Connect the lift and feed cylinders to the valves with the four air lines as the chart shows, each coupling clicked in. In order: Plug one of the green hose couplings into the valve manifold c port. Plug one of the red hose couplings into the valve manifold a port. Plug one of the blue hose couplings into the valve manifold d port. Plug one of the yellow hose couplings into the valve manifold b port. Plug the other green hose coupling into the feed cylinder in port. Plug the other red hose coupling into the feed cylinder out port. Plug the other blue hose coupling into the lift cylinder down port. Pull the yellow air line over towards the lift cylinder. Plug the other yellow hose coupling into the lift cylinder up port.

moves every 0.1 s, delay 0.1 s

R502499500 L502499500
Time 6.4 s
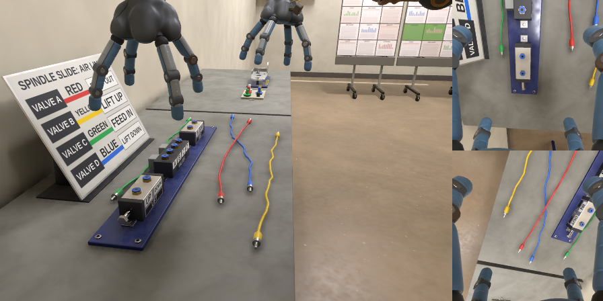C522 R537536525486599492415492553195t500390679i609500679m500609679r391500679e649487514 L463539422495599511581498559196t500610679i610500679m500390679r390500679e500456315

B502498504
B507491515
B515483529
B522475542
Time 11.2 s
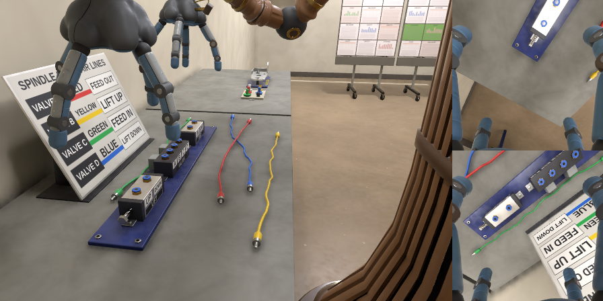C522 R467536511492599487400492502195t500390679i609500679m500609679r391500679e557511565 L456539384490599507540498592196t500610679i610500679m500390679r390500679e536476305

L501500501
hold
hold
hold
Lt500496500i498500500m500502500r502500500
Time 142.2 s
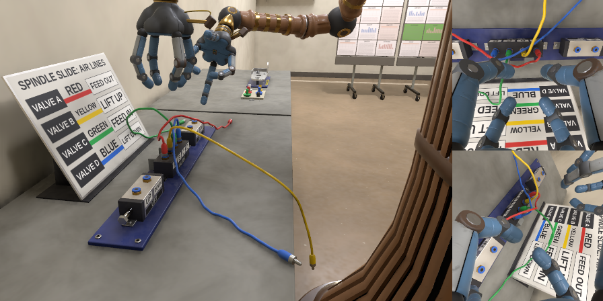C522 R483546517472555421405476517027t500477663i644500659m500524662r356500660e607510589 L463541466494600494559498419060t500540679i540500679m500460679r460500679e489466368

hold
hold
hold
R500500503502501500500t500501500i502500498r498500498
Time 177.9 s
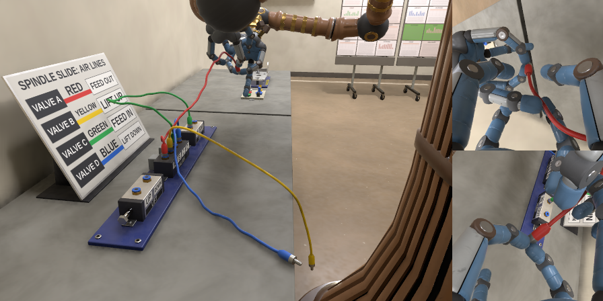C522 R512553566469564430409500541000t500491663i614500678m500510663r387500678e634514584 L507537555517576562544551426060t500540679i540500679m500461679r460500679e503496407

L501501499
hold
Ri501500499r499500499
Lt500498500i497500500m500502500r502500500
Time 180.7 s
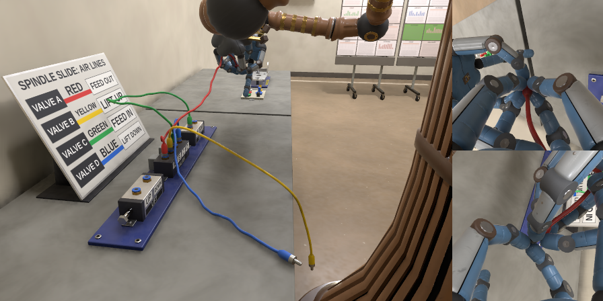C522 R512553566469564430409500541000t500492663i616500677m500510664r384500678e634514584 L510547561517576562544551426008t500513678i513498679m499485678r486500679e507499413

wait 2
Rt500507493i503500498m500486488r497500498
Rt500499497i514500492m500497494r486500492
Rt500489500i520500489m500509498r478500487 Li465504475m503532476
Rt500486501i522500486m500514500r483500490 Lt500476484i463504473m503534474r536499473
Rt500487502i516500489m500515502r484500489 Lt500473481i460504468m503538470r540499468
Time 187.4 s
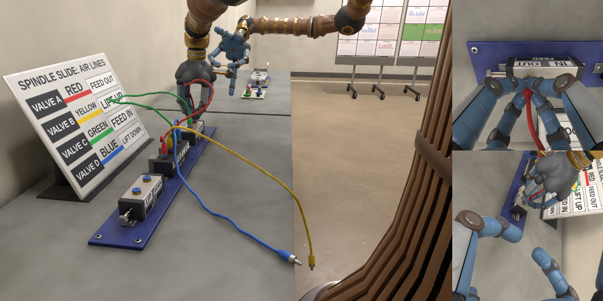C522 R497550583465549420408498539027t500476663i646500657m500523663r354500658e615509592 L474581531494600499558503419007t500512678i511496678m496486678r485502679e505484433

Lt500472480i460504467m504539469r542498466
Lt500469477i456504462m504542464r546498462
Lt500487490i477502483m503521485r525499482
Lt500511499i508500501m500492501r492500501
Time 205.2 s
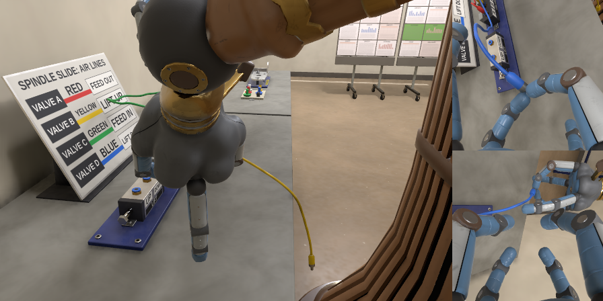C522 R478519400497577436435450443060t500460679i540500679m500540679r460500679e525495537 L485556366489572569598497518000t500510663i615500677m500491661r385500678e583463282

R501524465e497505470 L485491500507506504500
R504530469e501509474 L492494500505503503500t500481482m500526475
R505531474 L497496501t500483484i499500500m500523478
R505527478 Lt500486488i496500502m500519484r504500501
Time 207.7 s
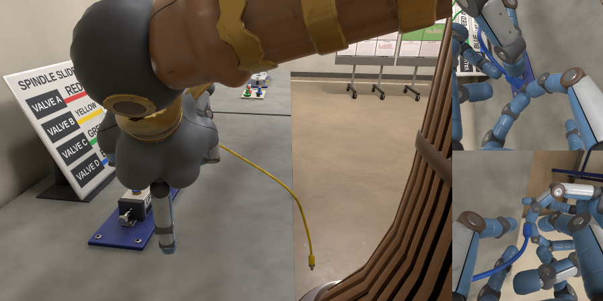C522 R479543373496576435435449444046t500467679i534500679m500533680r467500679e526502513 L479553366492564576599500510000t500510663i614500678m500491662r385500677e580471285

R502507495t500505500i494500500m500493499r506500500e498498493
R502504497t500505500i494500500m500493499r506500500
Rt500505500i494500500m500494500r506500500
Rt500505500i494500500m500495500r506500500
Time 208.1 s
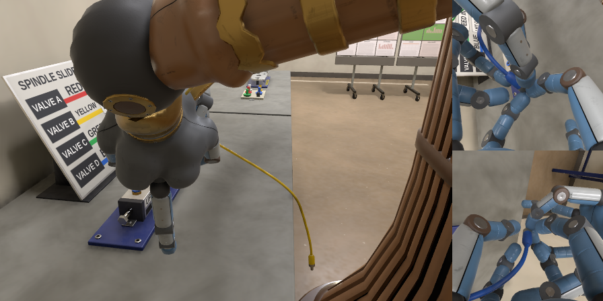C522 R479546371496576435435449444032t500473679i527500679m500525679r474500679e525502512 L479553366492564576599500510000t500510663i614500678m500491662r385500677e580471285

Rt500505500i494500500m500495500r506500500
Rt500505500i494500500m500494500r506500500
Rt500505500i494500500m500494500r507500500
Rt500505499i494500499m500494499r507500499
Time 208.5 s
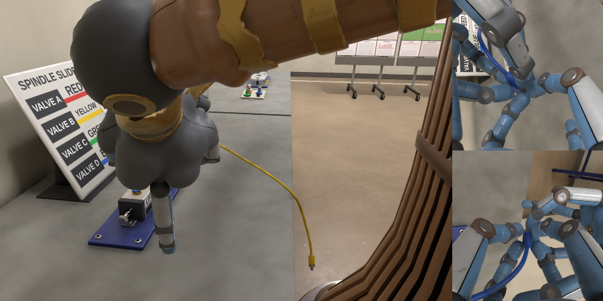C522 R479546371496576435435449444020t500480679i520500680m500519679r480500680e525502512 L479553366492564576599500510000t500510663i614500678m500491662r385500677e580472285

Rt500505500i493500499m500494499r507500499
Rt500505500i494500499m500499499r502500499
Rt500505500i499500500
Rt500511493i483500489m500481489r520500488
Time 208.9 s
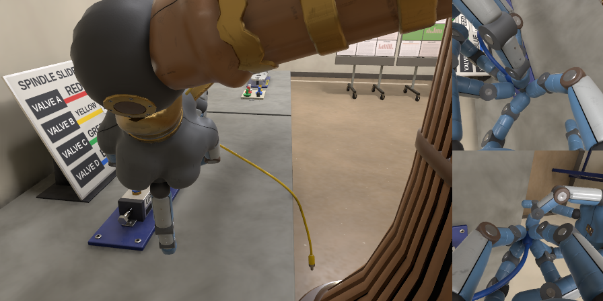C522 R479546371496576435435449444013t500484679i516500680m500516680r483500680e525502512 L479553366492564576600500510000t500510663i614500678m500491662r385500677e580472285

Rt500519486i470500478m500466477r535500476
R501499500t500521484i467500475m500463474r537500473 L501499501
Ri469501477m500466475r536501474
Rt500520486m500466476
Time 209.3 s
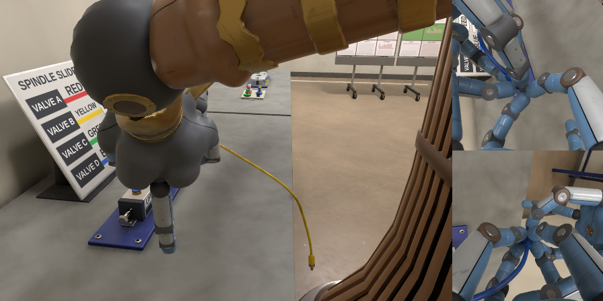C522 R479546371496576435435449444009t500486678i513499678m500515678r485499679e525502512 L479553366492564576600500510000t500510663i614500678m500491662r385500677e580472285

Ri469501478r535502475
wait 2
Lt500495496m500507495
Lt500499500m500501500
Lt500501500m500499500
Lt500502500m500498500
Lt500503500m500497500
Lt500503500m500496500
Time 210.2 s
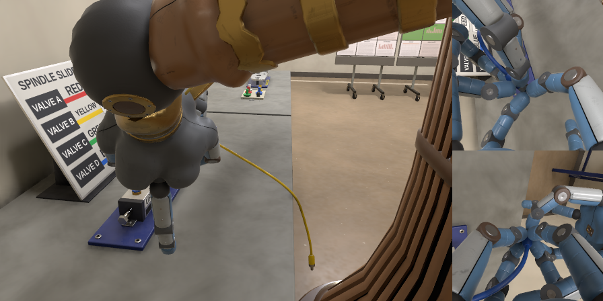C522 R479546371496576435435449444009t500486677i513499678m500515678r485499679e525502512 L479553366492564576599500510002t500512663i614500678m500490662r385500677e580472285

Lt500509500i513500494m500491501r487500494
Ri469502478m499467476 Lt500511500i517500491m500488501r480500489
Li517500491r477500486
Lt500504499i516500489r484500489
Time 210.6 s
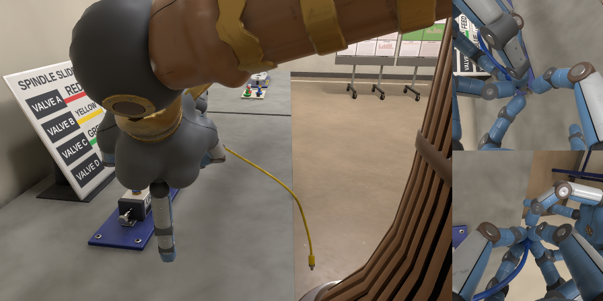C522 R479546371496576435435449444009t500486677i513499678m500515678r485499679e525502512 L479553366492564576599500510025t500523664i629500670m500479663r368500668e580472285

Li515500489r488500491
Li513500490r492500494
Rt500522485i467502476m499464474r537503472 L502499500
Rt500525483i464502472m499461470r541503468 L502498497i510500492r498500498
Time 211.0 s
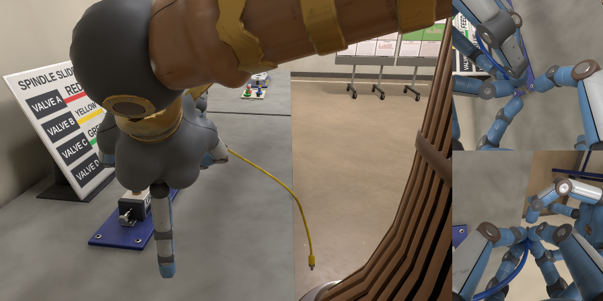C522 R479546371496576435435449444009t500486677i513499678m500515678r485499679e525502512 L479553365492564576599500510028t500524663i637500665m500477663r355500659e580471285

Rt500527480i460502467m499457465r545503463 L502498491i513501488
Rt500528479i459502465m499456463r546503461 L503498484i513501488r498500498
L504496478i513501487r496500496
Rt500526481i461502468m498458466r544503464 L504493471500500500500i508500492r496500496
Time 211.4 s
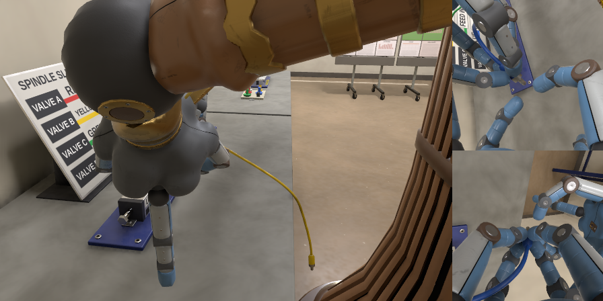C522 R479546371496576435435449444008t500487677i513500677m500515678r485499679e525502512 L480553359492564576599500510028t500524662i648500656m500477663r357500660e582471285

R501499504501500500500t500521486i468502477m498464474r537503473 L504488468i501500499e504492497
R499499508502501500500t500519487i470502479m498466476r535503475 L504483467i498500502r496500496e503489496
R496500515505502500500 L500482475501500500500e500492497
R493501523509503500500 L495486487502501500500i499500501
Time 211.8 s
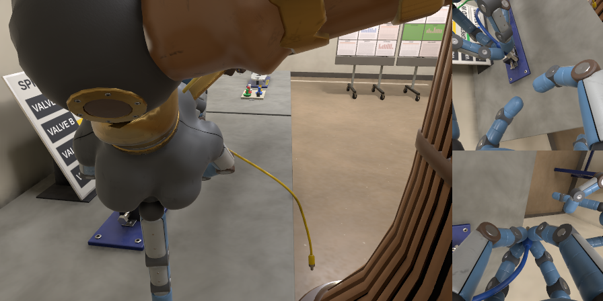C522 R479547373495577437434450444009t500486677i513500678m500515679r485499679e525501513 L481547346492564576599500510028t500524662i647500656m500477663r357500660e585468283

R490501530512504499500 L489493505504501501500
R488502536514505499500t499521486i468502476m498464474r538504472 L482500521505501501500i500499500
R487502540516505499500t499524483i464502472m498460469r541503467e486479504 L478506533506501501500i499500500e472520512
R486502541516505499500t499527481i461502468m498457465r545503463e485477502 L475508538507501501500e469522514
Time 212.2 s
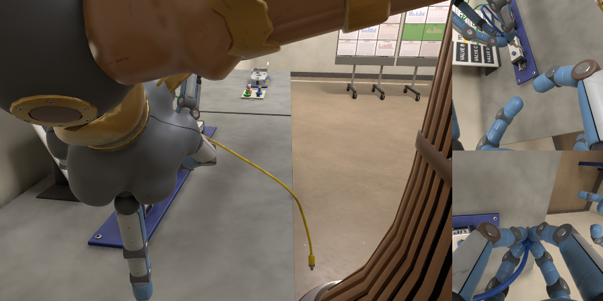C522 R474548387492588452430461440009t500487677i513500678m500515679r485499679e522497516 L474546350493559580600501509028t500524662i646500657m500477663r357500660e581470285

R486503540517505498500t499528479i459502465m498455462r546503460e486478499 L477508537507501502500i501500499e471523516
R486503540517505498500i459502466e488480497 L481507533506501502500i503500497
R487502540517505499500e488480496 L486505526504500501500i503500497
R487503540517506499500e489481495 L491503517502500501500i505500496
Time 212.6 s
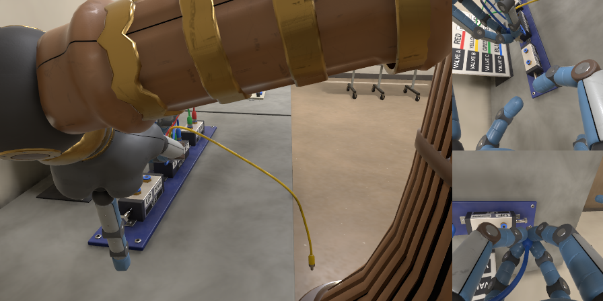C522 R466550408491597478424479439008t500487677i513500677m500515678r485499679e516487518 L464549366494550586600501507028t500524662i642500661m500477663r357500660e567481292

R487505537515505499500e491484493 L496500510i503500497
R487509532513504499500e493488492 L499499504501499501500
R488516525511503499500t499525482i462502470m498457465r544504464e496493489 Li504500496
R490523517508502500500t499522484i466502473m498460469r541504468e499500488 Li503500497
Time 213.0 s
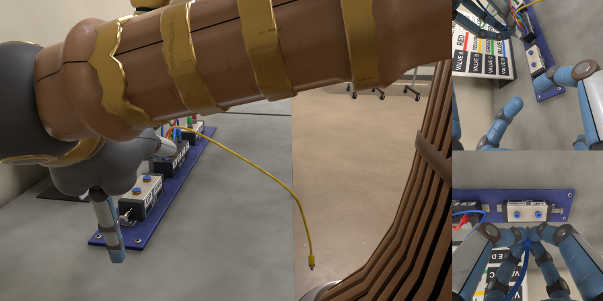C522 R460555422492600497420492441008t500487677i513500677m500515678r485499679e513483517 L462550368493549587600502507028t500524662i641500662m500477663r357500660e566482293

R492527510504502500500t499519487i469502478m498464473r537504472e502505489 Li503500497
R494529506t499519488i471502479m498465475r536504474e503508490 Li503500497
R497525503t499519488 Li503500497
R500519501t499522485i467502475m498461470r540504469 Li503500497
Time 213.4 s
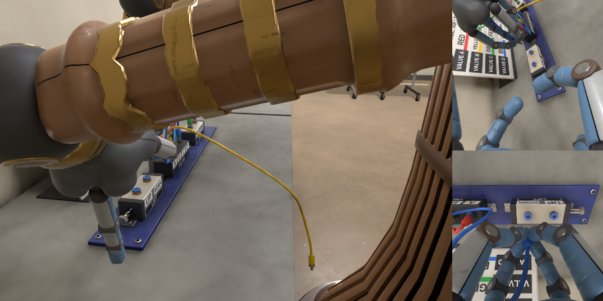C522 R456568425493600501419495442009t500486677i513500678m500515679r485499679e515486514 L462550368493549587600502507028t500524662i640500663m500477663r357500660e566482293

R501513501t499521486i467502476m498462471r540504470 Li503500497
R501508501t499519487i471503479m498465474r536504473 Li503500497
R501503501500500501500
hold
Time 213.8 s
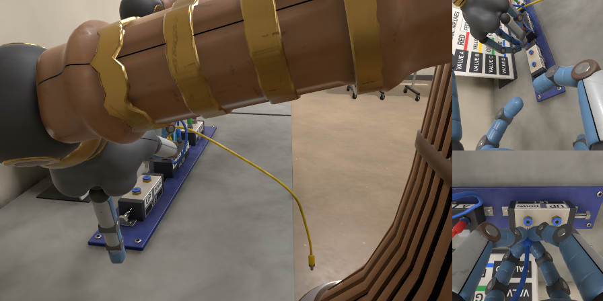C522 R456572425493600501419495442009t500487677i513500678m500515679r485499679e516488513 L462550368492549587600502507028t500524662i638500665m500477663r357500660e566482293

hold
Rt500520487i469500478m500466476r535501475
hold
hold
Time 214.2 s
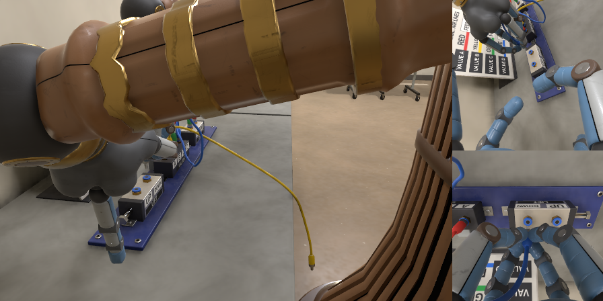C522 R456572425492600501419494442008t500487677i512502677m497514678r485497679e516488513 L462550368493549587600502507028t500524662i637500665m500477663r357500660e566482293

hold
hold
hold
hold
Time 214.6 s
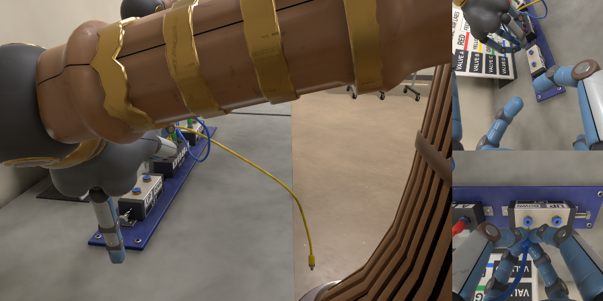C522 R456572425492600501419494442008t500487677i512503677m496514678r485496679e516488513 L462550368493549587600502507028t500524662i637500665m500477663r357500660e566482293

R502501501501500501500
R502504500502500501500
R502506500503500502500
R501507500503500503500
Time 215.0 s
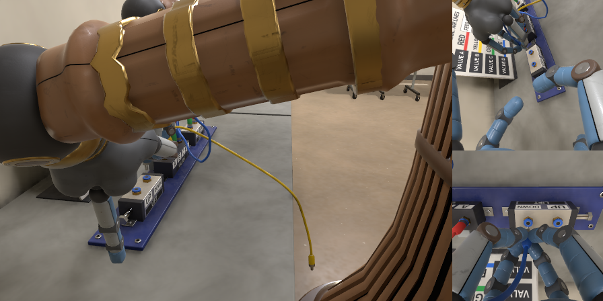C522 R456574425491599504419495442008t500487677i512503677m496514678r485496679e516488511 L462550368493549587600502507028t500524662i637500665m500477663r357500660e566482293

R501507499503499502500
R502507500
R501507501501500501500
R501507501
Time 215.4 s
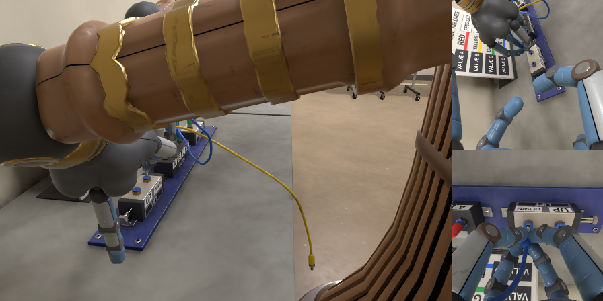C522 R456577425489599507419495441008t500487677i512503677m496514678r485496679e516489509 L462550368493549587600502507028t500524662i637500665m500477663r357500660e566482293

R502505501
R502503501
Rt500522484i467497474m504463472r539504470
Rt500525482i463497470m505460468r543504466
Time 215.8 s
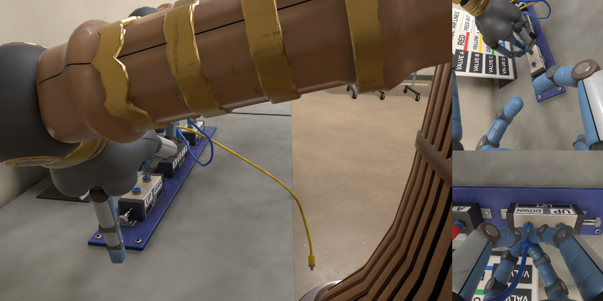C522 R456579425488599507419495441007t500487677i511503677m495514678r485496679e517489508 L462550368492549587600502507028t500524662i637500665m500477663r357500660e566482293

Rt500528479i460497465m505456463r546504461
hold
R502502501i461496466
R502505501
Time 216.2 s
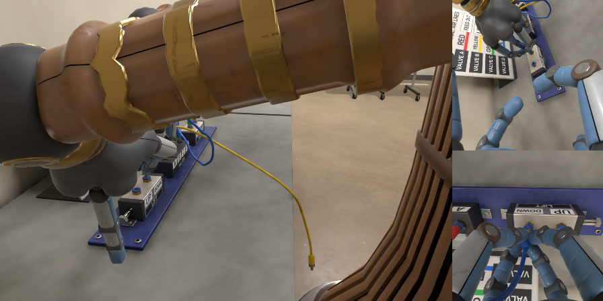C522 R456579425488599508419495441006t500488676i510505676m493514678r485495679e517489508 L462550368493549587600502507028t500524662i637500665m500477663r357500660e566482293

R501508501
R501511501e501501493
R501512501e501501494 L501499501
hold
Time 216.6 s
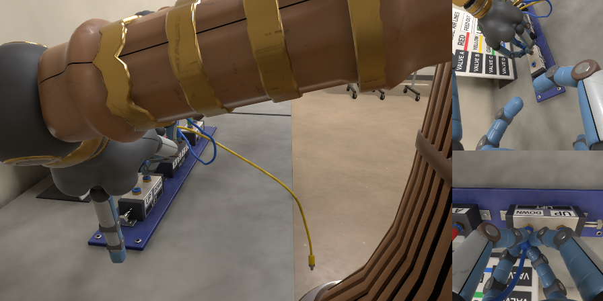C522 R456580424488599508419495441005t500489675i508506675m490513677r485493679e517489507 L463550368492549587600502507028t500524662i637500665m500477663r357500660e566482293

hold
hold
hold
R501506502
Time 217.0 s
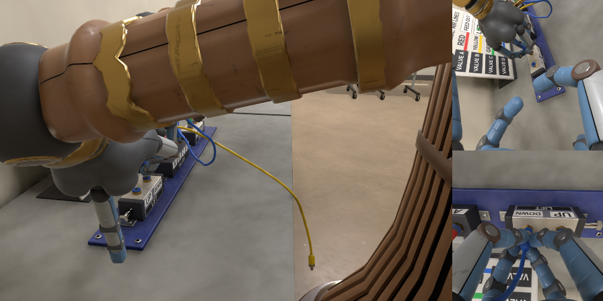C522 R456581424488599508419495441004t500489675i507507675m489513677r485492679e517489507 L462550368492549587600502507028t500524662i637500665m500477663r357500660e566482293

R501503502
R500500502
R500498502
hold
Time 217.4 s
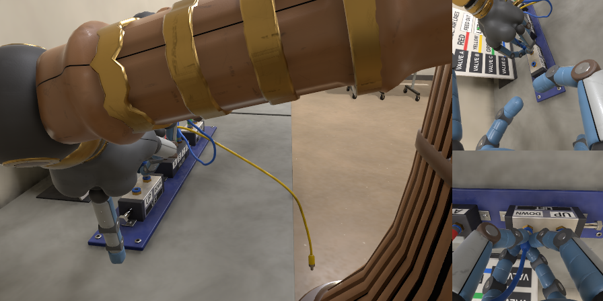C522 R456581424488599508419495441005t500489675i507507675m489513677r485492679e517489507 L462550368493549587600502507028t500524662i637500665m500477663r357500660e566482293

R500498502
hold
hold
Rt500491498i508500501m501502498r501501497
Rt500489499m500508501r492500501
